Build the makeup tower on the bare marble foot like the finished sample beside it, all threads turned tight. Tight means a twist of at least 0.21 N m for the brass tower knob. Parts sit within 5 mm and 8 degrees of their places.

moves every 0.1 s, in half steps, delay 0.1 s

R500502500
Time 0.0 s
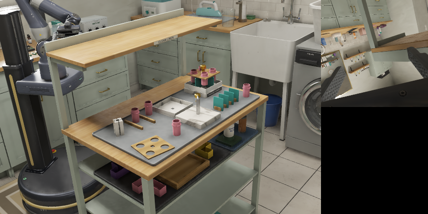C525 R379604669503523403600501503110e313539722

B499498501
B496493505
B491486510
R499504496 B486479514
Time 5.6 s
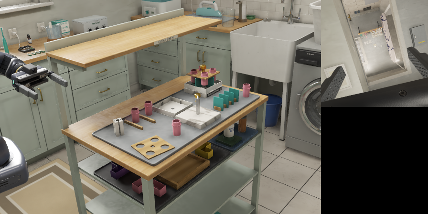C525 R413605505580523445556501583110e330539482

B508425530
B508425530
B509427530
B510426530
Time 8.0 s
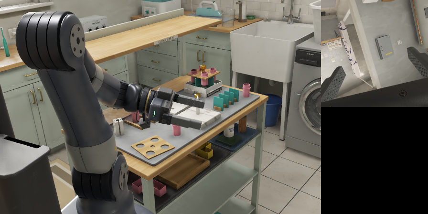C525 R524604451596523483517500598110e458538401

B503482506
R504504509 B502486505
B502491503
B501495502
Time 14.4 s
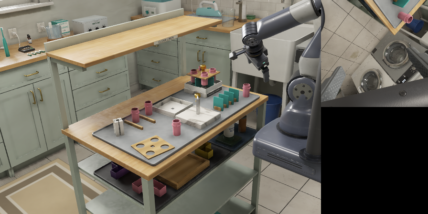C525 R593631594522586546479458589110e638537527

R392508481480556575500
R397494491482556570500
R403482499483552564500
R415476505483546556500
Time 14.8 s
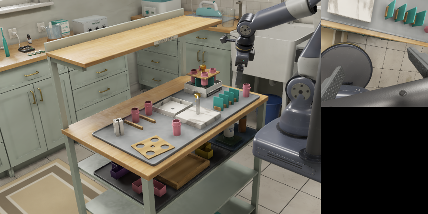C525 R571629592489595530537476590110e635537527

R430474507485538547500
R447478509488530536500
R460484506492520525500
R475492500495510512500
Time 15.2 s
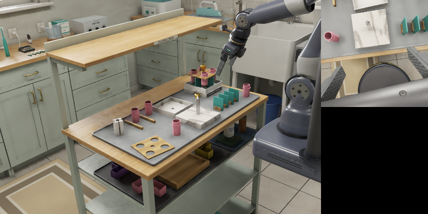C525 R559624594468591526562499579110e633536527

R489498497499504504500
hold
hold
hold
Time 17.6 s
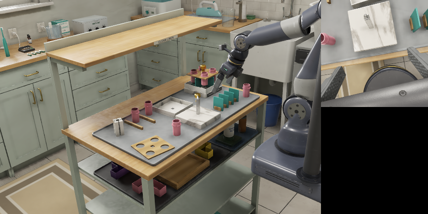C525 R558647594467590527563500578110e632559527

R495542497e496542491
R495544497e496542491
R497542497e498542490
R497534495e499542488
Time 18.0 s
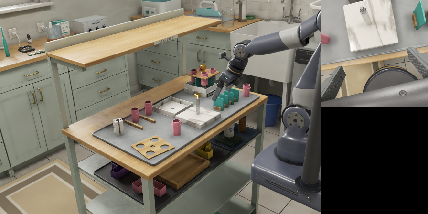C525 R558656594467590527563500578110e633568527

R495520495e501534485
hold
R497504497
hold
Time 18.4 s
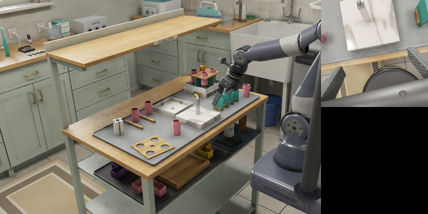C525 R558659594467590527563500578110e633572526

hold
R479508505
R459512516
R435516529500502500500
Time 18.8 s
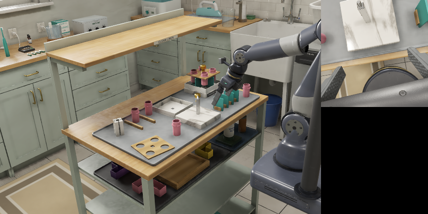C525 R556660596467590527563500578110e629571530

R420518536
R410520543502504500500
R412520545502504500460
R417520539500502500460
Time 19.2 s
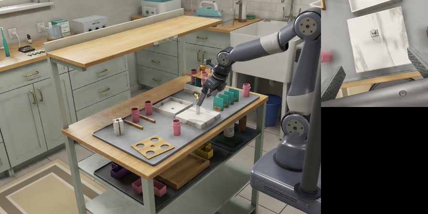C525 R539663604468590528565500576110e612571543

R426520535500500502460
R437516528500502502460
R448514523500502502460
R453514520502500500460
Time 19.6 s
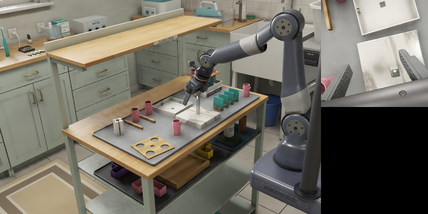C525 R524666612467590528566500576074e599574551

R459512518502500500460
R459512516500502500461
R461512516
R461512516
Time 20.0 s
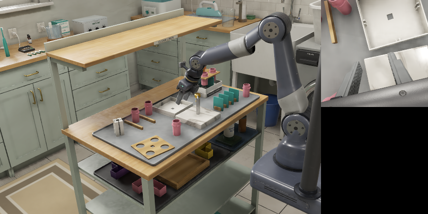C525 R515669617468590529566500575038e591577556

R461512518502500501500
R465512515
R472510511
R483506504
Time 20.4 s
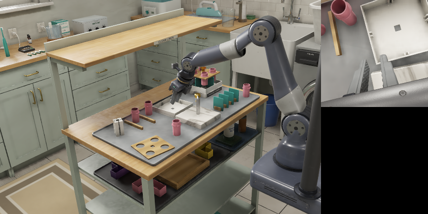C525 R507671621467590530566499575021e585580560

hold
hold
hold
hold
hold
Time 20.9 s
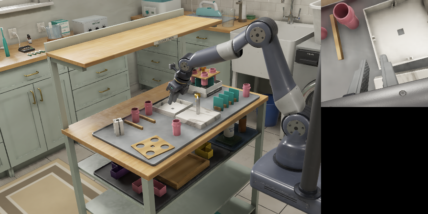C525 R505671621467590530566500575021e584581560

R500500498
hold
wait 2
R494520501
R487538507
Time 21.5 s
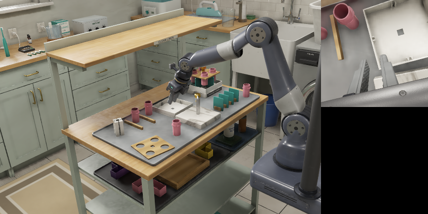C525 R505671621467590530566500575021e583581560

R481548513
R479552516
R481550513
R484544510
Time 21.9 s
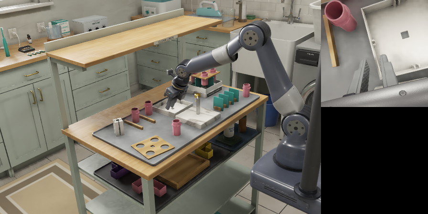C525 R502681625467590529566500575021e577586565

R487536507
R491526506
R494514501
hold
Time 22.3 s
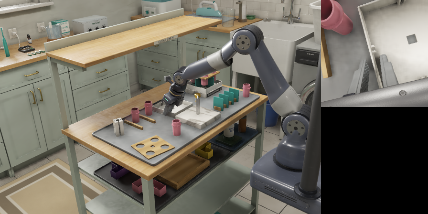C525 R499688627467590530566500575021e573589568

hold
R500502498500500500478
hold
hold
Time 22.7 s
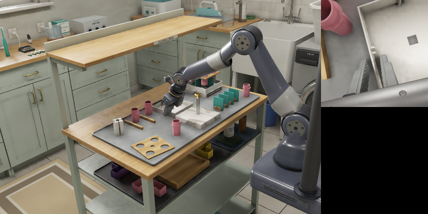C525 R499688627467590529566500575014e573589568

hold
hold
hold
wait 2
R499484496
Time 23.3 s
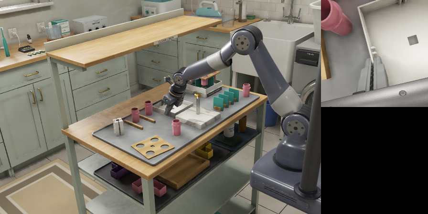C525 R499688627467590529566500575002e573589568

R501464496
R508446490
R516436482
R526430471
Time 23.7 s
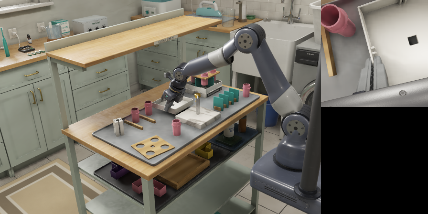C525 R501679626467590529566500575002e579585564

R536424462500502500500
R541422457
R544426454
R547440447501502498500
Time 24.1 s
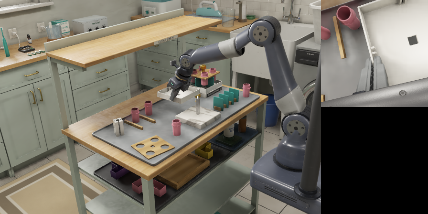C525 R509663618467590529567500574002e592577555

R551454438
R552474427500504500500
R550492426
R541500434500504498500
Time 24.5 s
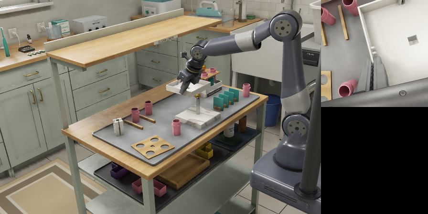C525 R520654605467589531569500573002e606572544

R531504451
R517514469
R507522486500500500500
R499516496
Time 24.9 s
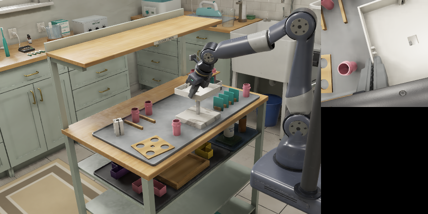C525 R527656596468590531570500572002e611571541

hold
R497502497
hold
hold
R500502498
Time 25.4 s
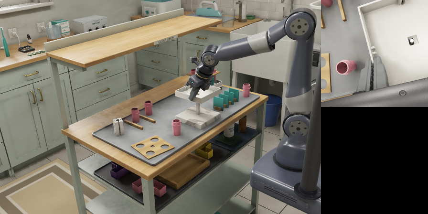C525 R527657596468590531570500572002e611571541

R500506498
R498514499
R496520499501500498500
R498520499
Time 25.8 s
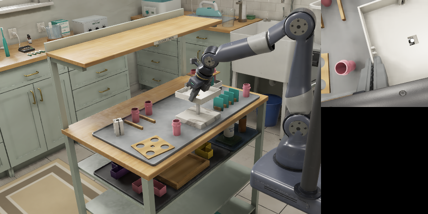C525 R527659596469590531570500572002e610571542

R497516497
hold
hold
hold
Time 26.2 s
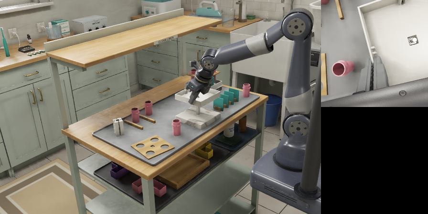C525 R526661596469590531570500572002e609571542

hold
R500502498
R500504498
R499508496
R499510496
R497510497
R498510499
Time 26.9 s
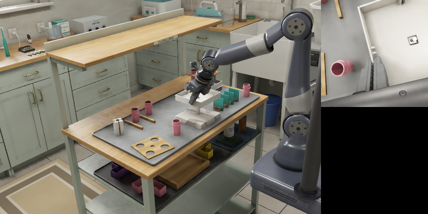C525 R527662596469590531570500572002e609571543

hold
hold
hold
R497514497
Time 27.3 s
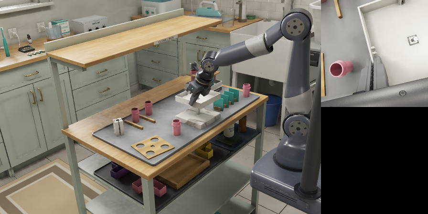C525 R527663596469590531570500572002e608571543

R497530497
R499544496
R499550496
R497550497
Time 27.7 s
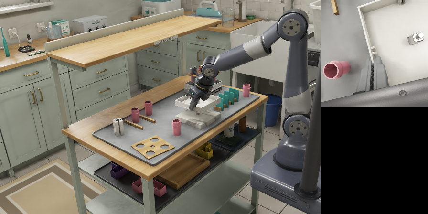C525 R527671596469590531570500572002e604572545

R500550498
R499542496
R499534496
R497522497
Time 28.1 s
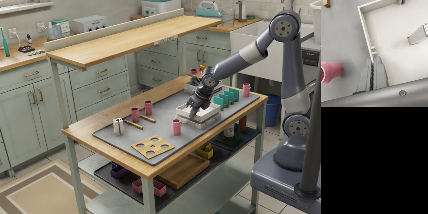C525 R527680596469590531570500572002e599573547

R497516497
hold
hold
hold
R499506496500500500515
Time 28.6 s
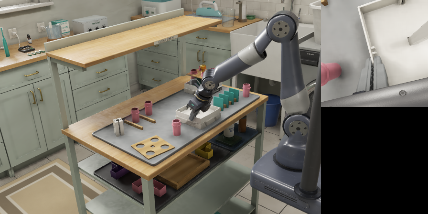C525 R527681596468590531570500572002e598574547

hold
hold
hold
hold
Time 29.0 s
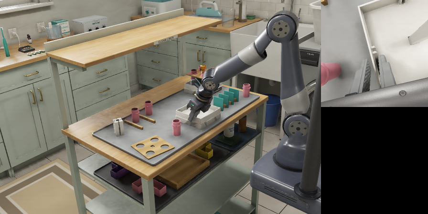C525 R527681596468590531570500572017e598574547

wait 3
R504486491
R508466484
R507450480500498500500
R499444480500494500500
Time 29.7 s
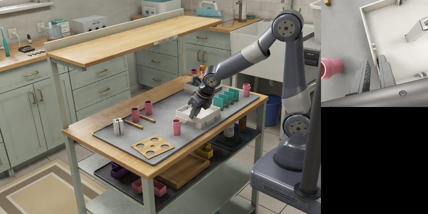C525 R528675594468590531569500572017e604572544

R471444484500484500500
R440452490500474500539
R419474496500468498500
R412492495500466500500
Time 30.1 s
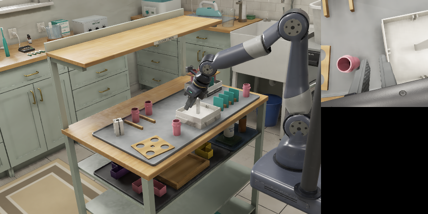C525 R518664592463590525556500583028e603572544

R408500496500464502500
R411500497500464502500
R413502497500464502500
R414502495500464502500
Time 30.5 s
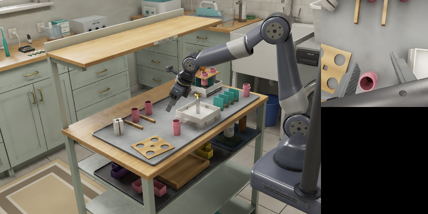C525 R498664591457589514531500595056e590576550

R416502494500464502500
R414502495500462502500
R412502495500462502500
R414502495500464502500
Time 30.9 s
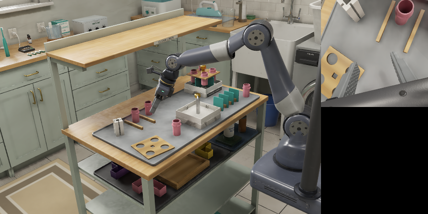C525 R480664591454589501504500600056e576584555

R414502495500464502500
R417502496500464502500
R419502496500466502500
R425500496500470502500
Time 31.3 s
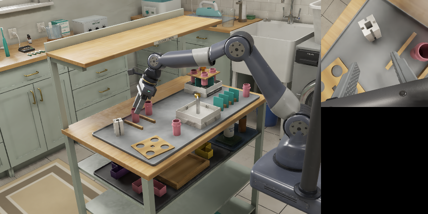C525 R462664590455589489477500597056e561596561

R441500496500476502500
R462500497500484502500
R481498497
R493500498502498500500
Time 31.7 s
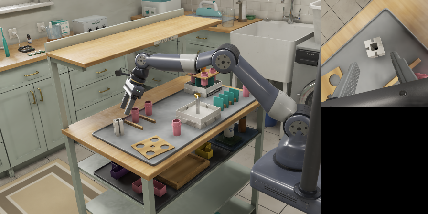C525 R453664589456588483465500594056e553605564

hold
R498502499500500500500
R498504499
R491516498
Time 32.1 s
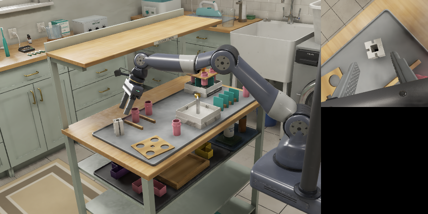C525 R453664589456588483465500593056e553606564

R483530496
R477542491
R475548492
R475544492
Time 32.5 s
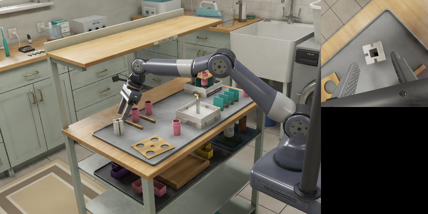C525 R449672588456588483465500594056e549611564

R480538493
R484530492
R486522495
R493514496
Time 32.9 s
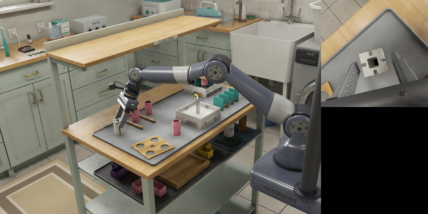C525 R445679587456588484465500594056e546616564

hold
hold
R498500499500500500471
hold
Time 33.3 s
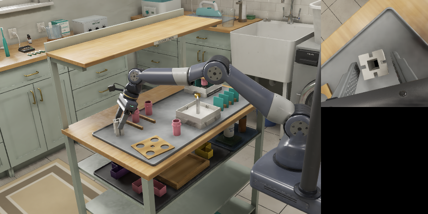C525 R445679587456588483465500594052e546616564

hold
hold
hold
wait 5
R496500501
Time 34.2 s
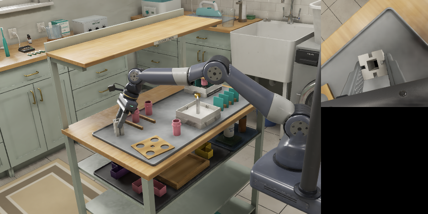C525 R445679587456588483465500594035e546616564

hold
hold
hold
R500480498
